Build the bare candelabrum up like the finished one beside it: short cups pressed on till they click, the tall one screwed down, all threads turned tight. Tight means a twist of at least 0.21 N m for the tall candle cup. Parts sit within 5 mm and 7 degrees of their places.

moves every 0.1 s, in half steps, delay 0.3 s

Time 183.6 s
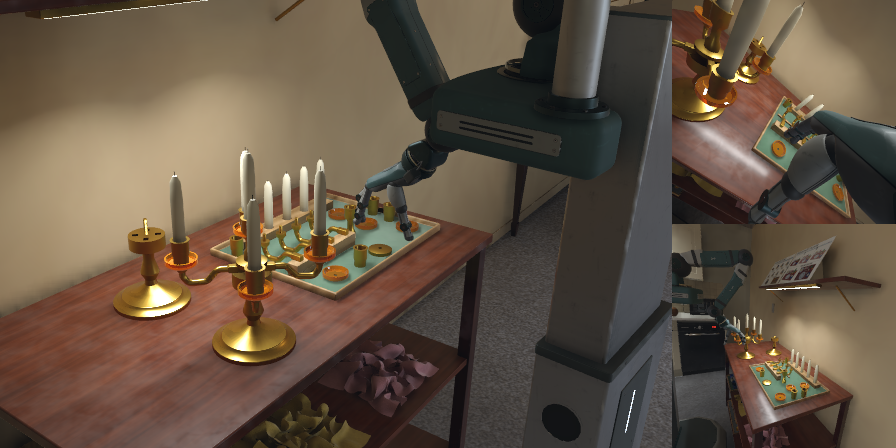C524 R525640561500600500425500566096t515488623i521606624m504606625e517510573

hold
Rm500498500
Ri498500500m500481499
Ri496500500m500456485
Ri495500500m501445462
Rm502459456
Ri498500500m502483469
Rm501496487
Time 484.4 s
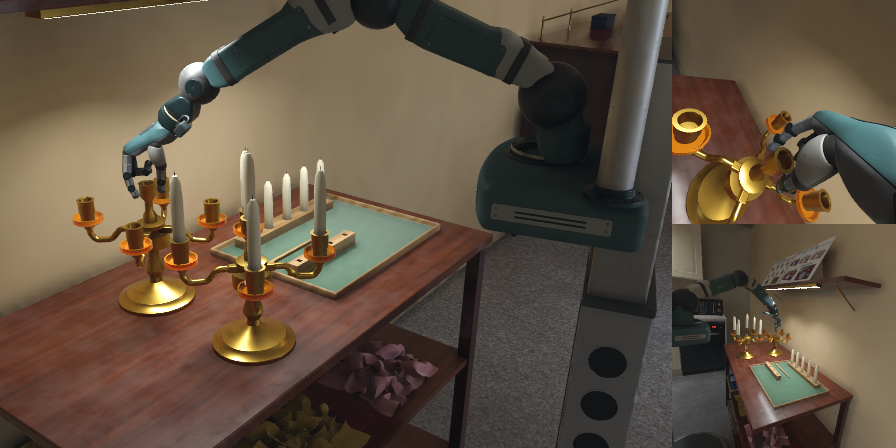C524 R411629577500600500401500515008t497530625i533561626m507544570e518537565

Rt512508499i493489496
Rt513508498i492489496
Rt513508497i491489495
Rt515509497i491489495
Rt515510497i492489495
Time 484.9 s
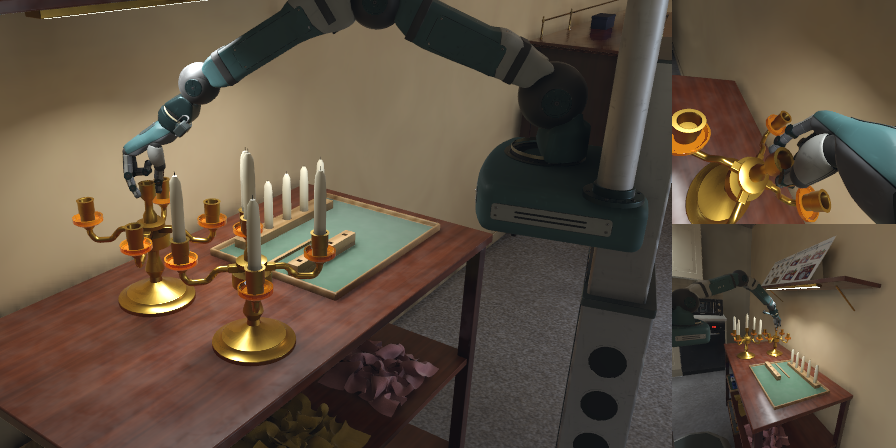C524 R411629577500600500401500515006t501532624i529561626m507544570e518537564

Rt515512497i494488496
Rt514513497i496487496
Rt508499500i496501500
Rt506496500i498503500
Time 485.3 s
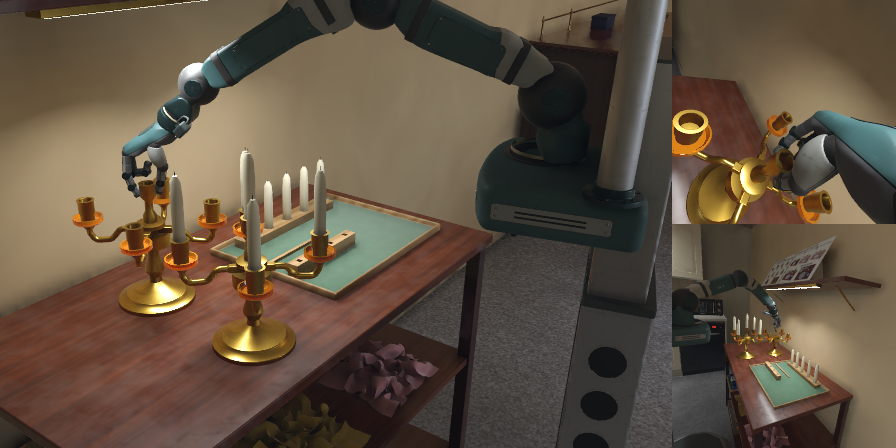C524 R411629576500600500401500515013t506527624i520565626m507544570e518537564

Rt504495500i499505500
Rt499496500i502503500
Rt491499500i508500500
Rt485504500i514496500
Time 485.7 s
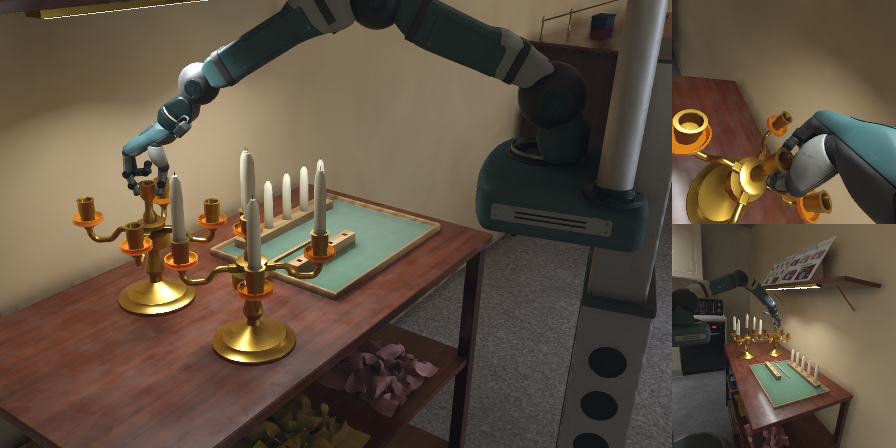C524 R411629577500600500401500515017t514524624i516568626m507544570e518537564

Rt484508500i515492500
Rt490509500i509492499
Rt500511499i500490498
Rt509514499i494487497
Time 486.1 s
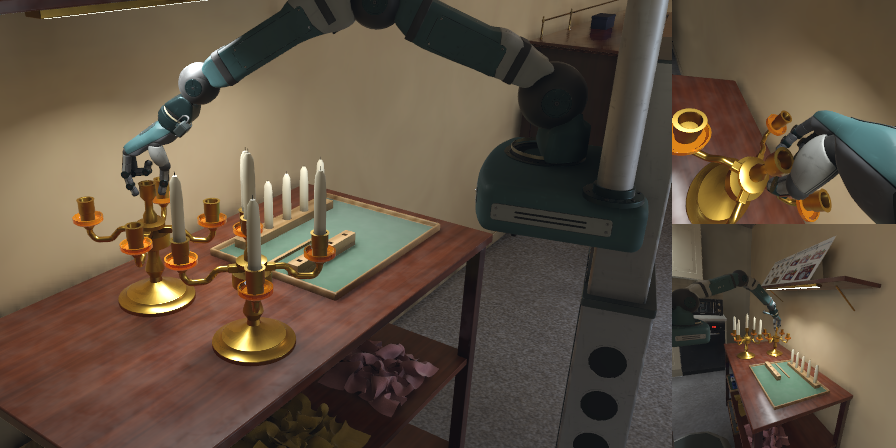C524 R411629577500600500401500515019t503523625i527568626m507544570e518537565

Rt511514498i492486496
Rt512508500i493489497
R502500500i493489496
Rt512507499i492489496
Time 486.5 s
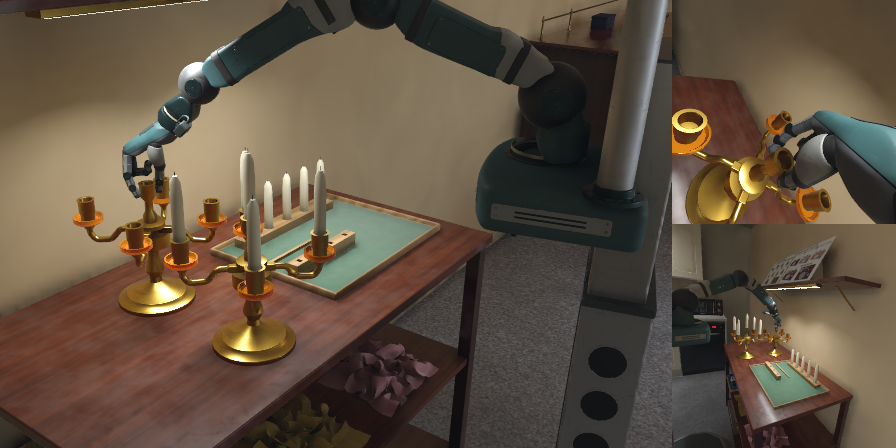C524 R411629577500600500401500515004t500533624i531560626m507544570e518537565

Rt513508498i492489495
Rt515508497i492489495
Rt515510497i492488495
Rt515511497i493488496
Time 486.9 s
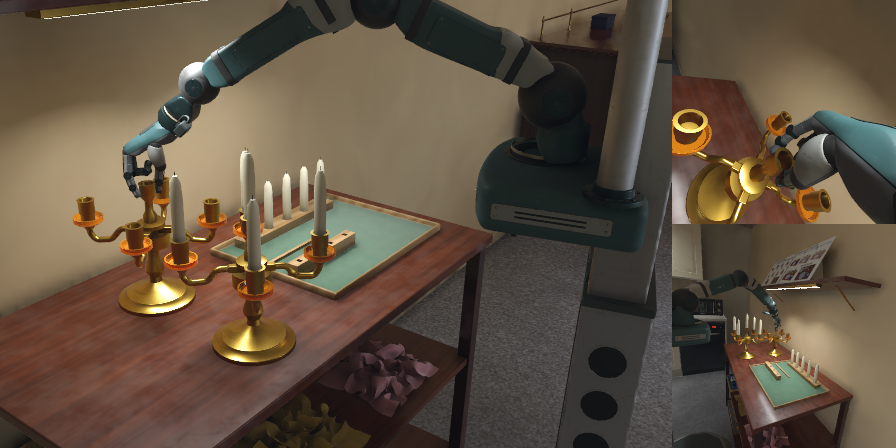C524 R411629577500600500401500515007t501531624i528562626m507544570e518537565

Rt514512497i495487496
Ri497486496
Rt506497500i497502500
Rt504494500i498504500
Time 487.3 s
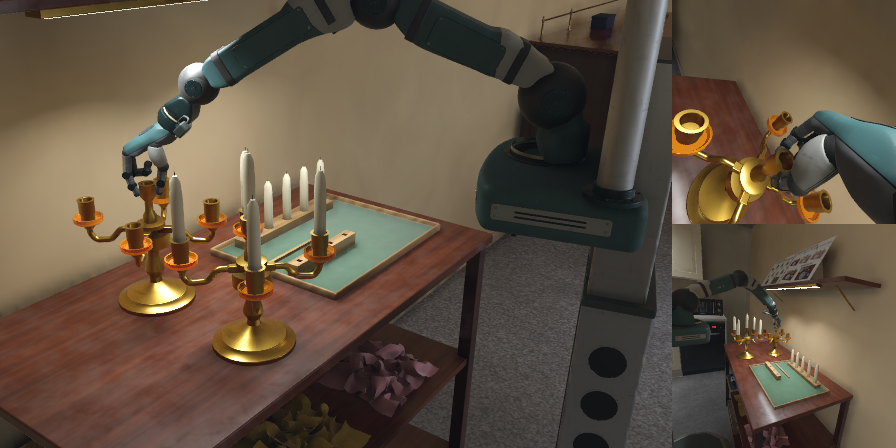C524 R411629576500600500401500515013t508527624i519565626m507544570e518537564

Rt502495500i500504500
Rt495497500i506502500
Rt487502500i512498500
Rt484507500i516493500
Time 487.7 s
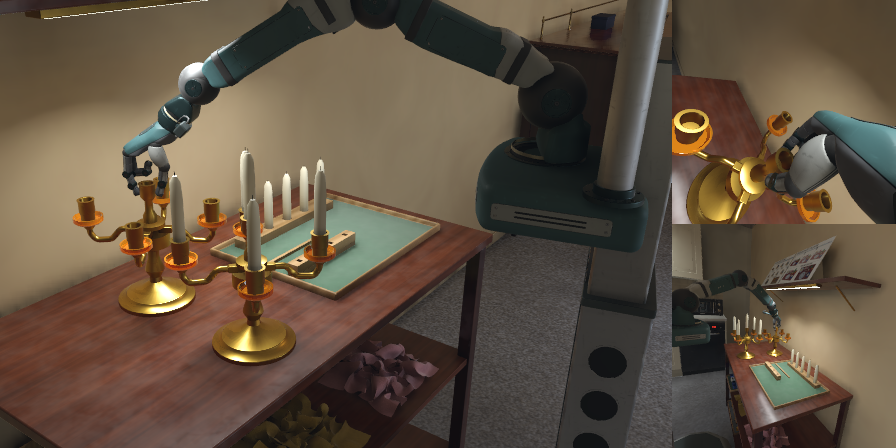C524 R411629577500600500401500515020t514522624i515570626m507544570e518537565

Rt487509500i512491499
Rt496510500i504491499
Rt506513499i496488497
Rt511514498i492486496
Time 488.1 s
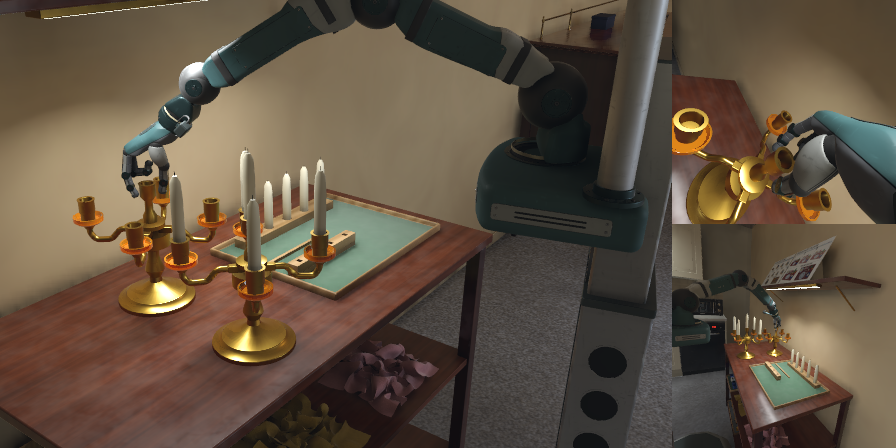C524 R411629577500600500401500515013t498526625i532564626m507544570e518537565

Rt512508500i492488497
Rt512507500
Rt512507499i492489496
Rt513508498i492489495
